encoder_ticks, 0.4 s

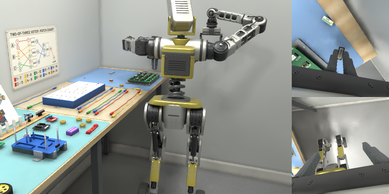R joints 133 49 -97 119 -53 99 -108, 310 -171 266, 0 -1 -100, 0 -100 1, 110. L joints 84 34 -84 67 -96 91 -116, 561 230 50, 1 0 -100, 51 -86 0, 15. Torso joints 326. Base. Camera -1693 -133 536, 94 18 -30, 19 -98 2
3563,2603,945,3407,1447,3173,816,110,3009,2432,1095,2812,961,3081,726,15,326,0,0,2048

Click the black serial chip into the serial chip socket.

3564,2603,946,3406,1448,3174,816,110,3032,2575,1104,3053,998,3120,1293,0,326,0,0,2048
